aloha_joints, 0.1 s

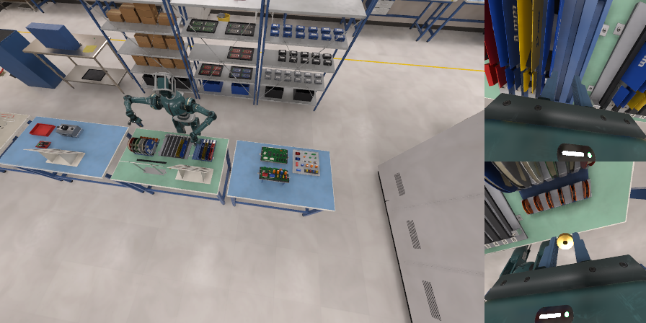R joints 137 88 -123 126 -80 101 -141, 320 -369 217, 0 0 -100, -1 -100 0, 29. L joints 109 67 -122 110 91 -74 42, 416 335 98, 1 0 -100, 1 -100 0, 29. Torso joints 491. Base. Camera 1325 1028 1799, -41 -7 -91, -15 99 0
[1.899, 1.175, -2.122, 1.926, 1.596, -1.286, 0.726, 0.26, 2.392, 1.528, -2.145, 2.197, -1.397, 1.754, -2.456, 0.26, 0.491, 0.000, 0.000, 0.000]

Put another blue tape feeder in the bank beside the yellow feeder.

[1.898, 1.241, -2.120, 1.883, 1.590, -1.308, 0.623, 0.26, 2.389, 1.530, -2.148, 2.197, -1.401, 1.751, -2.457, 0.00, 0.492, 0.000, 0.000, 0.000]
